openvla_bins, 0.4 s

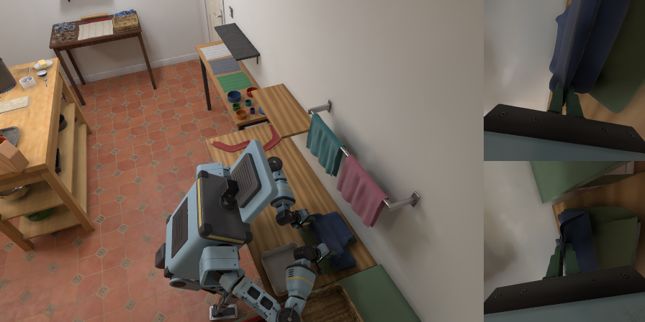R 454 466 1555, 81 17 56, -49 72 50, 7. L 384 321 1700, 80 15 58, -50 71 49, 8. Base. Camera 2349, -4 -68 -73

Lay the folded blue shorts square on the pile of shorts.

114 143 136 125 121 134 0 113 143 136 124 121 135 11 128 128 128
